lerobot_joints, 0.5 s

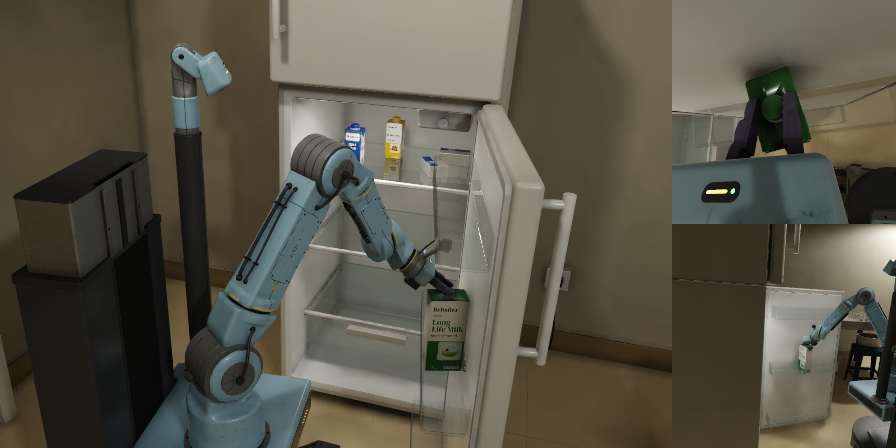R joints -45 28 14 116 100 -55 146, 465 376 707, 81 3 -58, 4 -100 1, 26. Torso joints 198. Base. Camera 416 -913 1401, -15 91 -39, 98 18 3
{"j1.pos": -45.3, "j2.pos": 27.7, "j3.pos": 14.0, "j4.pos": 115.6, "j5.pos": 100.1, "j6.pos": -55.2, "j7.pos": 145.6, "grip.pos": 36, "t1.pos": 198.2, "forward.pos": 0.0, "left.pos": 0.0, "turn_left.pos": 0.0}

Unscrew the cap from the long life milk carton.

{"j1.pos": -29.4, "j2.pos": 24.5, "j3.pos": 21.6, "j4.pos": 123.3, "j5.pos": 53.5, "j6.pos": -33.2, "j7.pos": 149.8, "grip.pos": 0, "t1.pos": 198.1, "forward.pos": 0.0, "left.pos": 0.2, "turn_left.pos": 0.0}
